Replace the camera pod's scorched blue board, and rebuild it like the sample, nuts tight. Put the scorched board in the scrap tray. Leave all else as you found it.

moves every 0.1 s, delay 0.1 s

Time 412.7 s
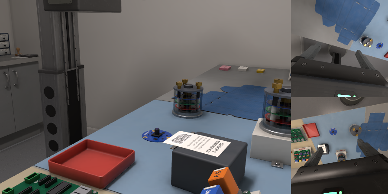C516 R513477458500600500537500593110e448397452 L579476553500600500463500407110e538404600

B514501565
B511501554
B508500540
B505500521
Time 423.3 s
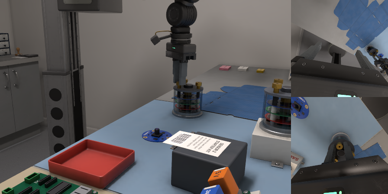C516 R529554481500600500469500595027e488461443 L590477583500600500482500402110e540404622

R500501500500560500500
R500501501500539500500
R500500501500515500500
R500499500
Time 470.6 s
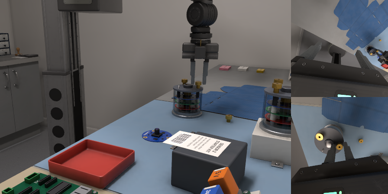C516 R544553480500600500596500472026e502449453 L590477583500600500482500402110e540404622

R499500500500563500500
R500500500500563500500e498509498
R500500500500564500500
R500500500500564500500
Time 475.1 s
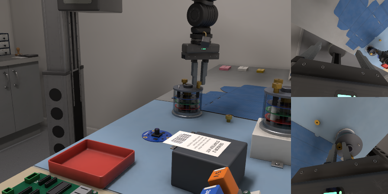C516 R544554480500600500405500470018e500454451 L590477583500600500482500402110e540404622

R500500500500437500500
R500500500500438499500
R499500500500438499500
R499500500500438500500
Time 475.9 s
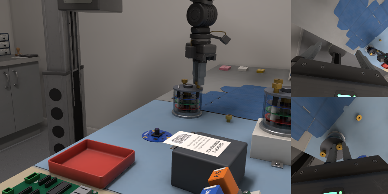C516 R544554480500600500548500412018e503448453 L590477583500600500482500402110e540404622

R500500500500438500500e500502500
R500500500500437500500
R500500500500437500500e500501499
R500500500500441500500
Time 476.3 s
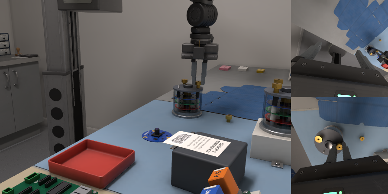C516 R544554480500600500598500481018e503448454 L590477583500600500482500402110e540404622

R500500500500462500500
hold
hold
R500500500500500500500
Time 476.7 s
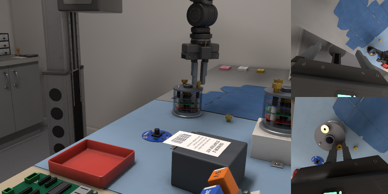C516 R544554480500600500597500526018e503447454 L590477583500600500482500402110e540404622

hold
R500500500500501500510
R500499500500506500508
R500499500500514500500
R500499500500531500500
R499500500500548500500
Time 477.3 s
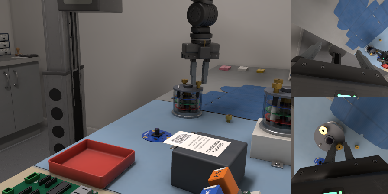C516 R544554480500600500599500512026e503447454 L590477583500600500482500402110e540404622

R500500500500557500500
R500500500500559500500
R500500500500560500500
R500500500500559500500
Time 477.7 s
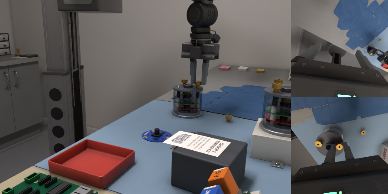C516 R544554480500600501578500438026e501452452 L590477583500600500482500402110e540404622

R500500500500559500500e499506499
R500499500500559500500
R500500501500559500500
R499500501500560501500
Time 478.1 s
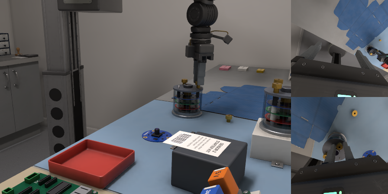C516 R544553480500600500506500400026e500455451 L590477583500600500482500402110e540404622

R500500500500559501500
R500500500500559500500
R500500500499558500500
R500499500500559500500
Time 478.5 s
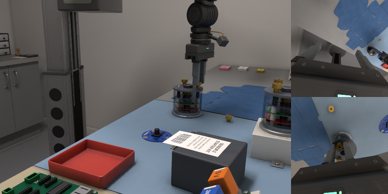C516 R544554480500600500430500429026e498459450 L590477583500600500482500402110e540404622

R500500501500560500500e498503499
R500500500500560500500e501496500
R500500500500559500500
R500499500500559500500e500501500
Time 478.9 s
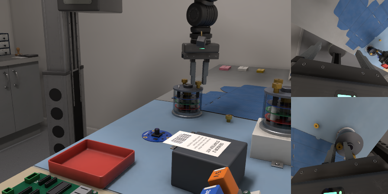C516 R544554480500600500400500504026e498461450 L590477583500600500482500402110e540404622

R499501500500559501500e501500501
R500501500500559500500
R500501501500559500500e499504500
R500501501500555500500e500498500
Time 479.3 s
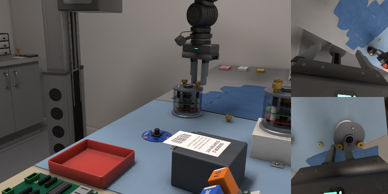C516 R544554480500600500436500577026e498461450 L590477583500600500482500402110e540404622

R500500500500536500500
R500500500500515500500
hold
hold
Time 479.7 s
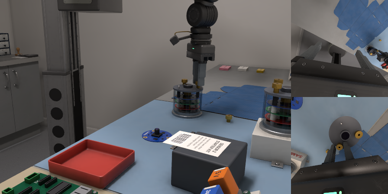C516 R544554480500600500474500597026e498461450 L590477583500600500482500402110e540404622

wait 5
R500500500500500500488
hold
hold
hold
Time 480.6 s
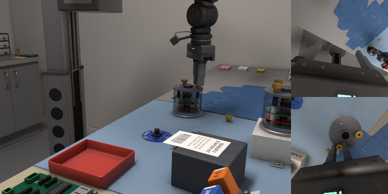C516 R544554480500600500474500597019e498461450 L590477583500600500482500402110e540404622

R500500501500494500500
R500500501500483500495
R500500501500468500500
R500500501500454500500e504492502
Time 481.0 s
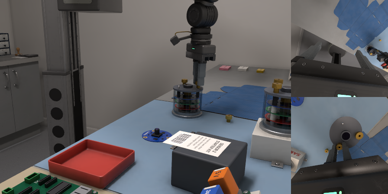C516 R544554480500600500464500593018e498461450 L590477583500600500482500402110e540404622

R500500500500445500500
R500500500500443500500
R500500500500442500500
R500500500500443500500e505490503
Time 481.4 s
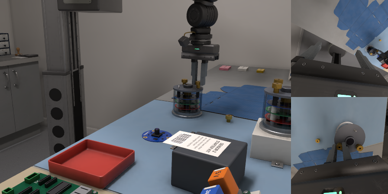C516 R544554480500600500412500547018e499458451 L590477583500600500482500402110e540404622

R500500500500442500500
R500500500500441500500
R500500500500442500500
R500500500500442500500e504490503
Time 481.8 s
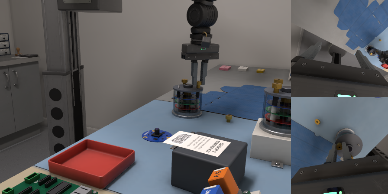C516 R544554480500600500405500468018e500454452 L590477583500600500482500402110e540404622

R500500500500442500500
R500500500500442500500
R500500500500442500500e505489503
R500500501500442500500
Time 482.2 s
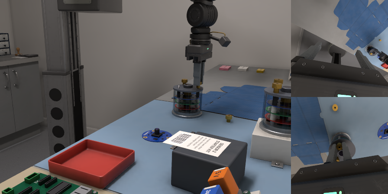C516 R544554480500600500458500409018e502450453 L590477583500600500482500402110e540404622

R501500501500442500500e502498501
R501500501501442500500
R500500500501442500500e499501498
R500500500500442500500
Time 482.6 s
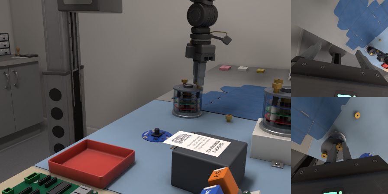C516 R544554480500600500538500407018e503448454 L590477583500600500482500402110e540404622

R500500500500443500500e500501499
R500500500500442500500
R500499500500442500500
R499498500500442500500
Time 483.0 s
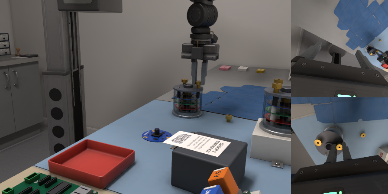C516 R544554480500600500594500465018e503448454 L590477583500600500482500402110e540404622

R500497500501454500500
R500498500500476500500
R500499500500493500500
hold
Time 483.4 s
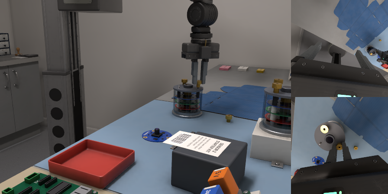C516 R544553480500600500597500525018e504445455 L590477583500600500482500402110e540404622

hold
R500495500
R499490500500503500500
R497486498500513500500
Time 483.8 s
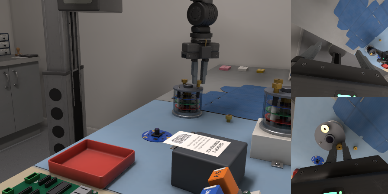C516 R544553480500600500597500526018e504444455 L590477583500600500482500402110e540404622

R493486494500525500500e488501489
R485489484500539500500e477508479
R477495474500548500500
R472499468500553500500
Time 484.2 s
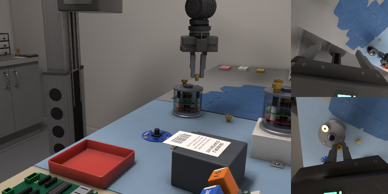C516 R542547478500600500600500494018e499444450 L590477583500600500482500402110e540404622

R471500467500555500500
R471500469500555501500
R472502470500556501500
R476508474500555500500
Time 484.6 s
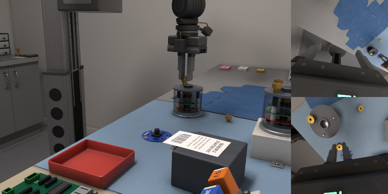C516 R530547464500600500568500426018e484447439 L590477582500600500482500402110e540404622

R481515479500554500500e478510489
R486522484499555500500e488511495
R490527489499555500500
R493533493500555500500
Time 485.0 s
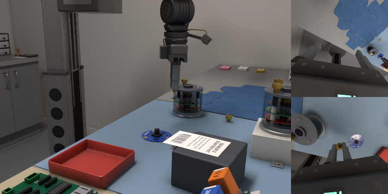C516 R521553455500600500496500400018e474452435 L589477582500600500482500402110e540404622

R495537495500555500500
R498537498500552500500
R499536499499548500500
R500529500499535500500
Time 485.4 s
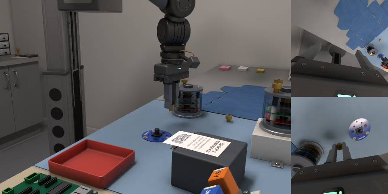C516 R519567453500600500428500431018e474461435 L590477583500600500482500402110e540404622

R500520501500521499500
R500512500500509499500
R499509500500503500500
R500505500
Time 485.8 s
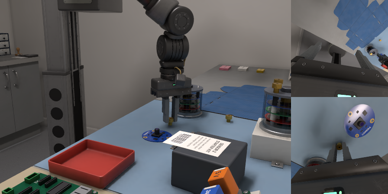C516 R519577453500600500408500460018e475468437 L590477583500600500482500402110e540404622

R500502501500500500500
hold
hold
R500501500500500500510
Re502497500
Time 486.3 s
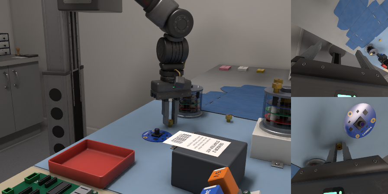C516 R519578453500600500408500461018e475469437 L590477583500600500482500402110e540404622

hold
hold
R500496500
R500489500
